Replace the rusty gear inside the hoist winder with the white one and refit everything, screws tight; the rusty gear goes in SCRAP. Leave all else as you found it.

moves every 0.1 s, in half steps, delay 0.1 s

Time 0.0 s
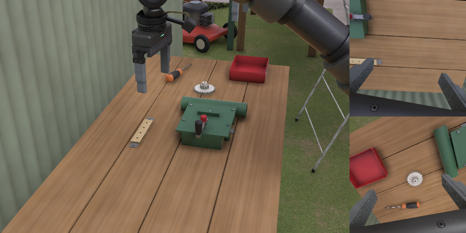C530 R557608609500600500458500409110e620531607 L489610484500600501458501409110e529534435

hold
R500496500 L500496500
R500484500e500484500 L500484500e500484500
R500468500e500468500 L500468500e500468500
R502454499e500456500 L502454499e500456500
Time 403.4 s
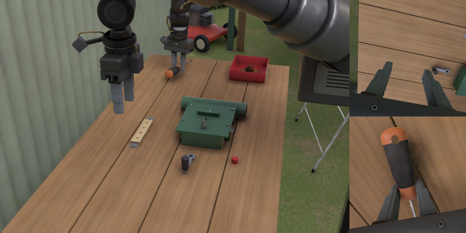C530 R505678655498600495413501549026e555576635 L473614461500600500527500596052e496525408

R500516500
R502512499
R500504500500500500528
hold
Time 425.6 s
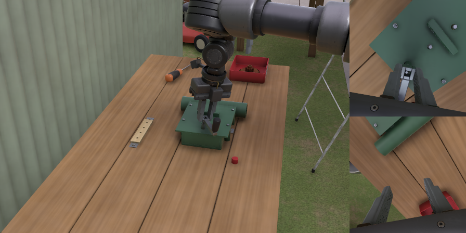C530 R555632590500600500422500562054e605541620 L523662529486599506593511535021e521564473

L498502504496500488500
L500502503495500486500
L500502503496500488500
L500504503497490492500
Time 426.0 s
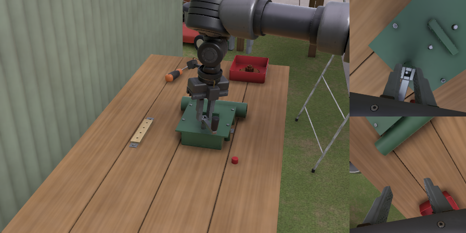C530 R555632590500600500422500562054e605541620 L522662529493600503594506535021e522564474

L501504502498478494500
L501504502499472496500
L498504501499476496500
L498504501499498496500
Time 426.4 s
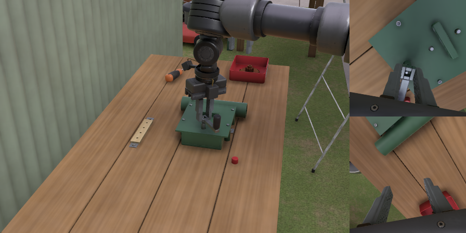C530 R555632590500600500422500562054e605541620 L522662529497600500590503544021e522566475

L500504503499524496500
L501504502500536497500
L500504500499538498500
L500504500500540500500
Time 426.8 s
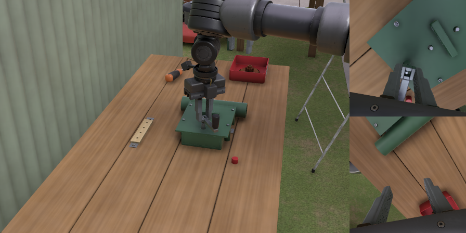C530 R556632590500600500422500562054e605541620 L522662529499600500593501538021e522565475

L501506502500536500500
L501506502502510499500
L501506502502484499500
L503508500500474500500
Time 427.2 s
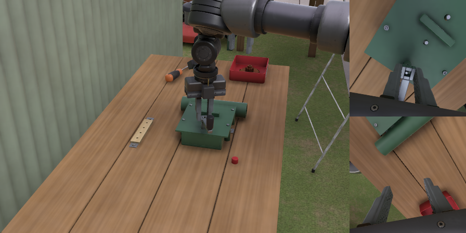C530 R556632590500600500422500562054e605541620 L522662529499600500598501519021e522564476

L504508499500476500500
hold
hold
L502508499500498497500
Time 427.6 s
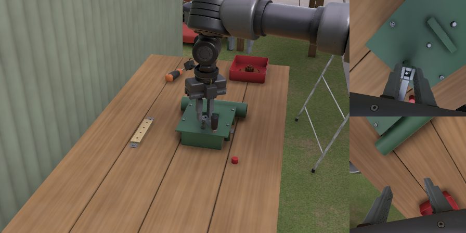C530 R556632590500600500422500562054e605541620 L523662529499600500594501534021e522565475

hold
hold
L502500499500506500500
L502494499500516500500
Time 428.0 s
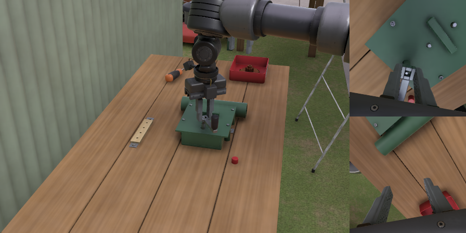C530 R556632590500600500422500562054e605541620 L523662529500600500594500535021e522565475

L500492500500540500500
L500492500501560502500
L502494499501570502500e501470502
L502496499501572502500
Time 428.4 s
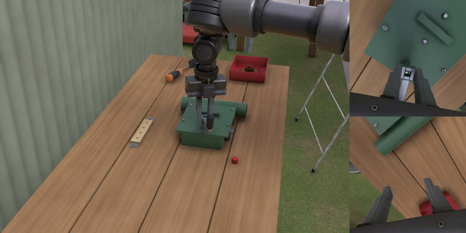C530 R555632590500600500422500562054e605541620 L523661529499600501600501509021e522562475

L500498500504572502500
L500500500503572500500
L500498500503572500500
L502498499504568502500
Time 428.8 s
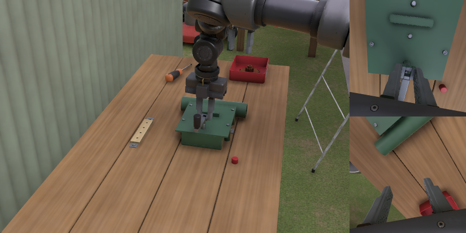C530 R555632590500600500422500562054e605541620 L523661529499600503590503457021e522558475

L502502496514542502500
L501504494520514500500
L501506494514502499500
L500508497506500501500
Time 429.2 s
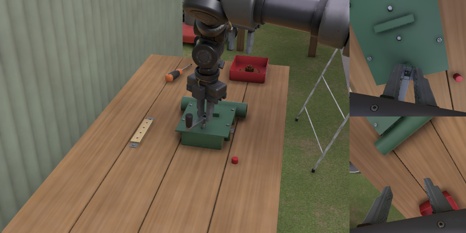C530 R556632591500600500422500562054e605541620 L523661529500599512572509431021e520556469

L501508502
L502504506
L503504508
L500504507
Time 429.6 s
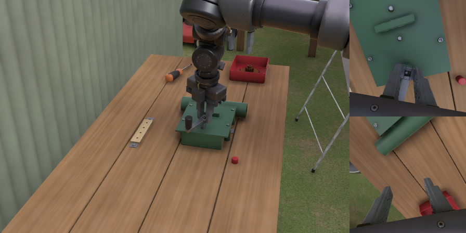C530 R555632590500600500422500562054e604541620 L523662529499599515572511432021e519557468

L499504506494500499500
L501504504489500498500
L501504504486500498500
L501504504487498500500
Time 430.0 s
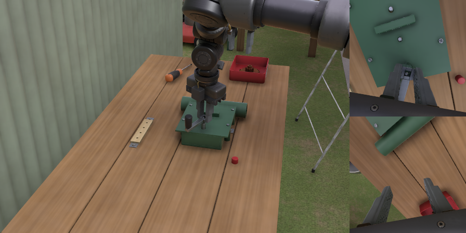C530 R555632590500600500422500562054e604541620 L523662529499599512572509431021e521557472

L502504503492488499500
L502504503494478499500
L502506503497472500500
L502504503497474500500
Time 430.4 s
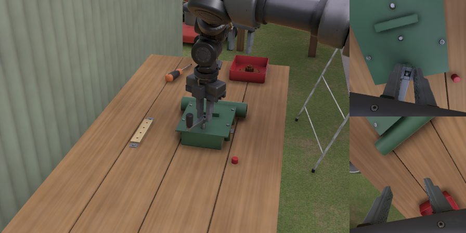C530 R555632590500600500422500562054e604541620 L523662529499600503577502437021e523557476

L502504503496498498500
L501504502496522498500
L501504502499536498500
L501504502500538500500
